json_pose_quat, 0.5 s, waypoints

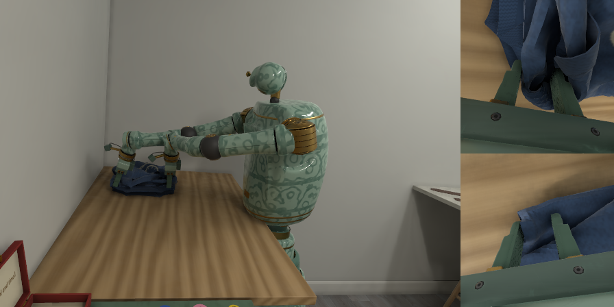R 670 -244 850, 27 -24 -93, -10 -97 22, 36. L 443 -234 854, -4 -29 -95, -10 -95 30, 36. Base. Camera 668 1315 1319, -30 -93 -19, -95 28 11
{"right": {"position": [0.670, -0.244, 0.850], "rotation": [0.115, 0.983, -0.034, 0.140], "gripper": 0.036}, "left": {"position": [0.443, -0.234, 0.854], "rotation": [0.149, 0.987, -0.054, -0.013], "gripper": 0.036}, "base": [0.000, 0.000, 0.000]}

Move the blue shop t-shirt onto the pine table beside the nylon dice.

{"right": {"position": [0.671, -0.244, 0.847], "rotation": [0.116, 0.983, -0.035, 0.140]}, "left": {"position": [0.444, -0.233, 0.852], "rotation": [0.150, 0.987, -0.054, -0.013]}}
